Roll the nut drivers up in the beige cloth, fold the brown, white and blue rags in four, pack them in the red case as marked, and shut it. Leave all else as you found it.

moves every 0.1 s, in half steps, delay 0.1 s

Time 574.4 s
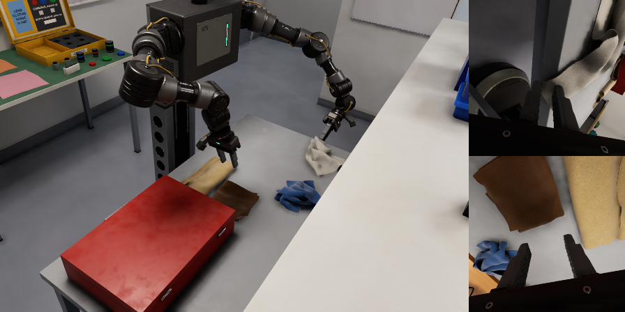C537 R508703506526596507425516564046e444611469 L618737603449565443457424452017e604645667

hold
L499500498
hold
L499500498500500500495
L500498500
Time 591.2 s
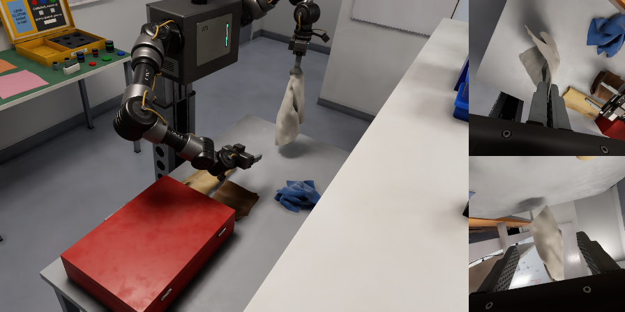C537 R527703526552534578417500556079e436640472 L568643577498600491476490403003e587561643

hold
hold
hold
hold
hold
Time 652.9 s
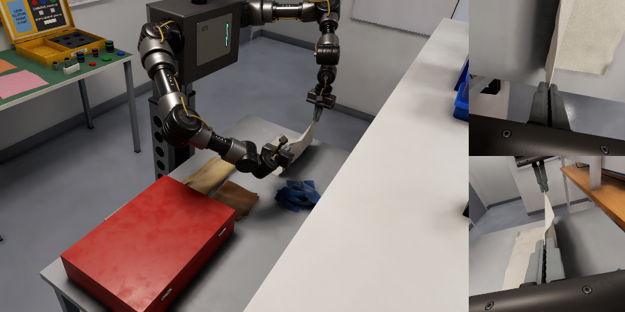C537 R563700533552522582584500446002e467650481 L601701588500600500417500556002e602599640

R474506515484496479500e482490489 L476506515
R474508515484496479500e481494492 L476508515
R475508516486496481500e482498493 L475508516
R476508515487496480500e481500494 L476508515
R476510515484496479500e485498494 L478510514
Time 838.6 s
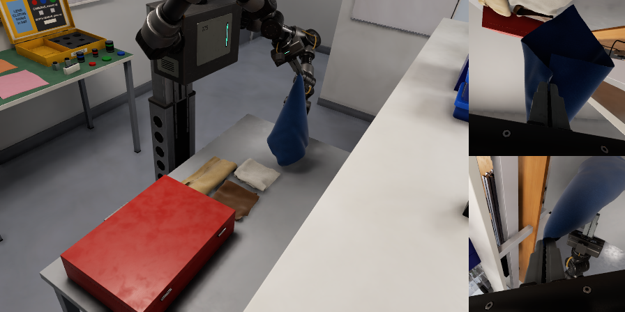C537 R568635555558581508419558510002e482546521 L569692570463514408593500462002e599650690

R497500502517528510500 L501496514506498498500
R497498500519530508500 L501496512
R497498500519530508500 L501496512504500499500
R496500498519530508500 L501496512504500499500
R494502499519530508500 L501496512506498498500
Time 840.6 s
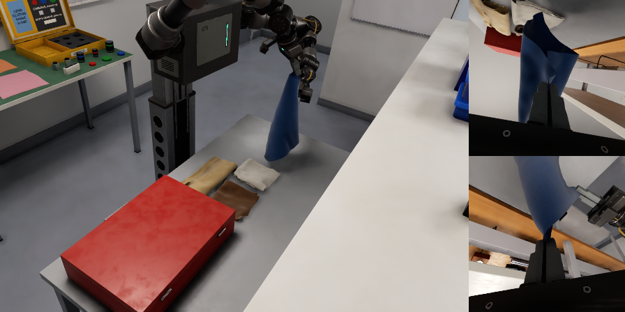C537 R565635557542590511475501597002e485550518 L572687582466534412593499464002e600637701

R497500500515532506500 L506494511506502498500
R496500501515532506500 L506494511508502497500
R497500502515532506500 L506494511508504497500
R497500502515532506500 L506494511508504497500
R498500501512530506500 L504494509506502498500
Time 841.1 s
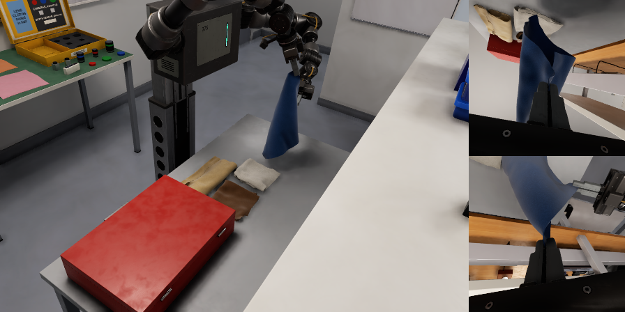C537 R565635557540591511503487599002e486551517 L574686585465540415593499462002e600633703

R498500501508520504500 L502496506504500499500
L501498502502500499500
hold
R499500498 L500500500
hold
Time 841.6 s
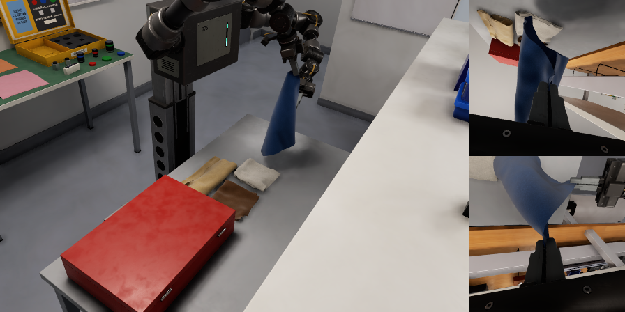C537 R564635557539591511518481597002e487552517 L574685586465543417592499461002e600631703

R500500500501502502500
R498500501507512502500e500498503 L501498504503500500500
R498500501511524504500 L504494509506502498500
R497500502514530505500 L506492511508502497500
R497500502515532506500 L506492511508502497500e503478500
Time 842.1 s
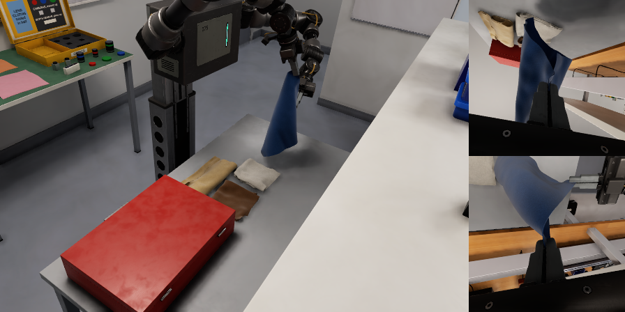C537 R564635557539592511526478594002e486551517 L575685587465544418592500461002e600630704

R497500500515532506500 L506494511508502497500
R498500501515532506500 L507492510508502497500
R497500502513532508500 L506492511508504497500
R497502502512532509500 L504492512508504497500
R497502502512534509500 L506492511508504497500
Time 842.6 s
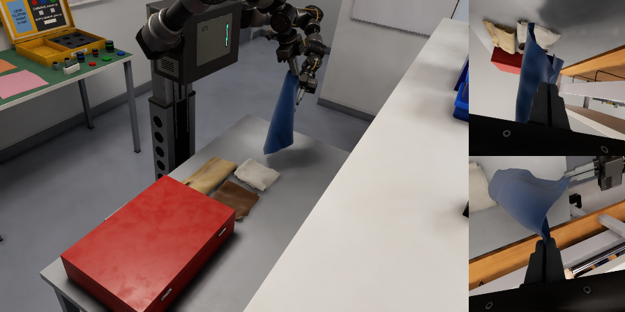C537 R564635558537592512552469579002e487553515 L576683590465551421591500459002e600626704

R497500502512534509500 L506494511508504497500
R496500501510532510500 L506494511508504494500
R494502502510532510500 L506494511508502494500
R494502502512534509500e504500505 L506492511508502497500
R497500502510534507500 L506492511508504497500
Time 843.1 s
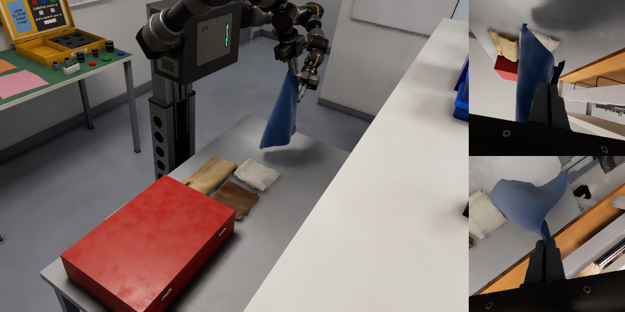C537 R563636558532594511575467557002e489555516 L578681593465557426590499456002e601622705

R497500502512532509500 L506492511509504496500
R495502504510532510500 L504492509509504496500
R494502502510534510500 L504492509508504497500
R494502502512534509500 L506490511508504497500
R495502504512534509500 L507490512506502495500
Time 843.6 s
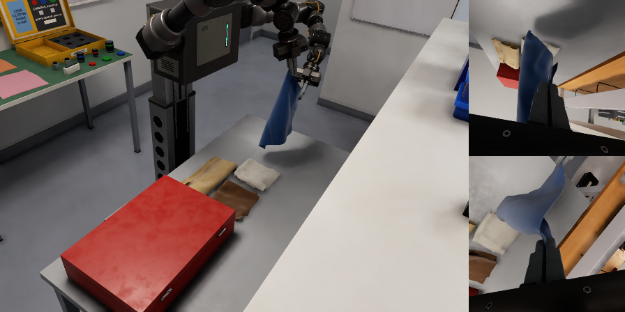C537 R562636559528595511591470529002e491555517 L579679595464563431588500453002e601618704

R494502505512534509500 L507490512508502494500
R494502505512532509500 L505490514509504496500
R494504505512532509500 L507488512508504497500
R495504504510532510500 L508488514508504497500
R494504505510534510500 L508488514509504496500
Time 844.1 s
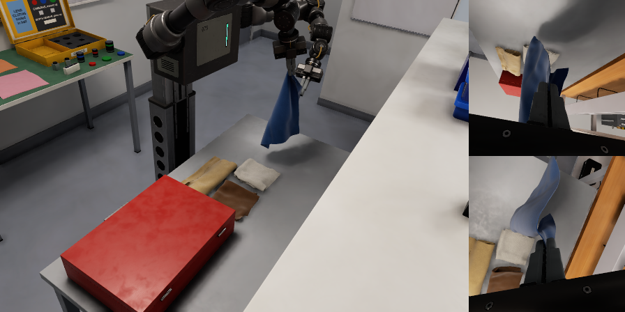C537 R560637560524596513597476499002e492558515 L581677599465569437587499451002e601615704

R492506506508532511500e504502502 L507486520514504492500
R488508507507530512500 L510484523519504488500
R486512508504528512500 L509482528522504486500
R484518509504530512500 L507480530524506485500
R483524510505530514500 L508478531524506485500e502450479
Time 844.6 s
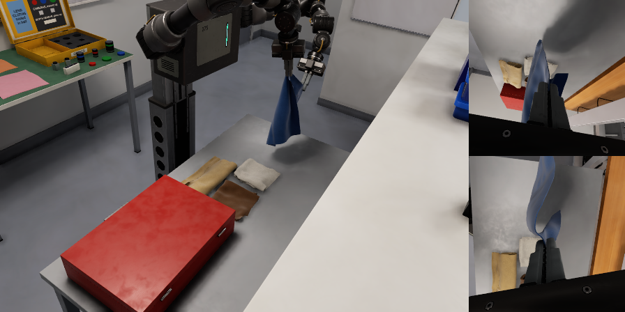C537 R558638561519597514595485473002e494559516 L583673603468578446586499449002e601609703

R483526510505528514500 L507478532525506486500e502450476
R483526510505528514500 L503478530525504486500
R482528513505528514500 L502478529524504485500
R482530513502520509500 L500480527524504485500
R481532512499508506500 L498480527522502486500
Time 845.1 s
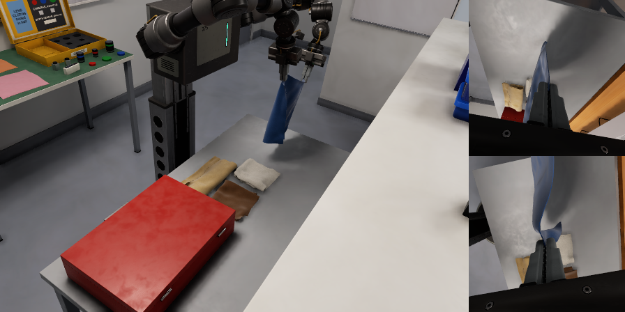C537 R554645564511598514585498447002e498564516 L585667612478591466583499445002e602597697

R481534512497502502500 L494480525520502487500
R481538512497500502500 L491480524520500487500
R482538513495500504500 L492480523520500487500e493450468
R484536512 L494482522520500487500e489442468
R486530508497500502500 L494486519520502487500e485436464
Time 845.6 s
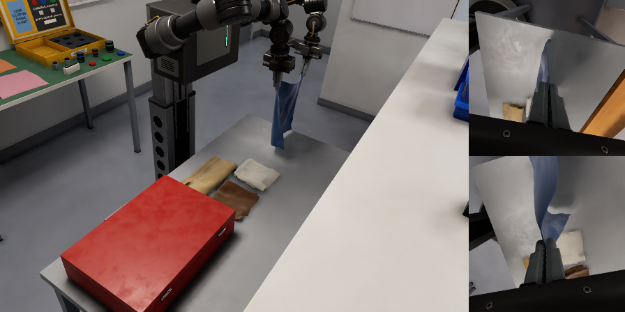C537 R550653567508599512583500444002e502568516 L584663618488598482583500444002e601587690

R488524507497500502500 L494488515519500488500e483440458
R492512503 L496492508514500492500e489460468
hold
R500500500
hold
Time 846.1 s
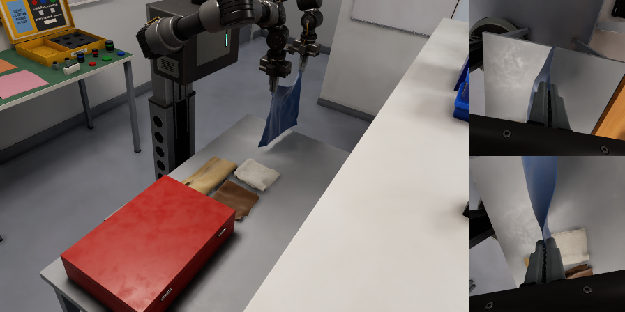C537 R547659569506599509583500444002e504570518 L583660622497600496583500444002e598576683

hold
hold
hold
hold
R498500501
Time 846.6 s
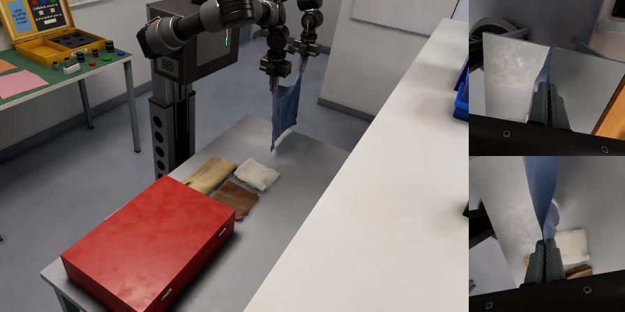C537 R547659569506599509583500444002e504570517 L583660622497600496583500444002e598576683

hold
hold
hold
hold
hold
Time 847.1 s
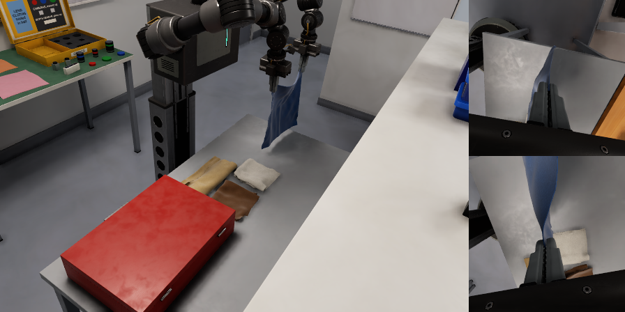C537 R547659569506599509583500444002e504570517 L583660622497600496583500444002e598576683

hold
hold
hold
hold
hold
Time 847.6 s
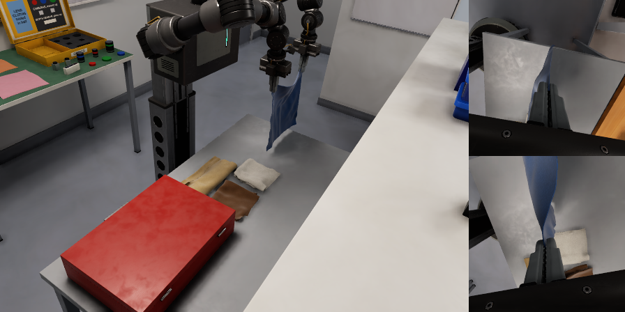C537 R547659569506599509583500444002e504570517 L583660622497600496583500444002e598576683

hold
hold
hold
hold
hold
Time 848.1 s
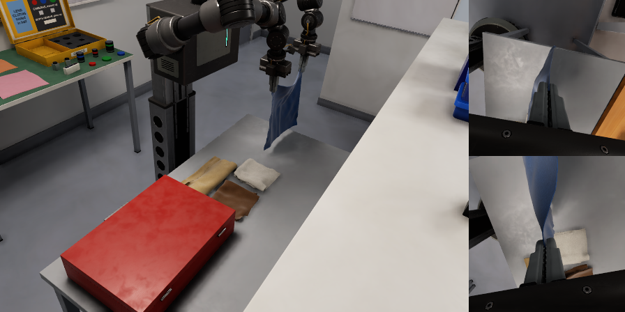C537 R547659569506599509583500444002e504570517 L583660622497600496583500444002e598576683

hold
hold
R501500502498500501500 L501500502
L504502505
R502502503 L504502509
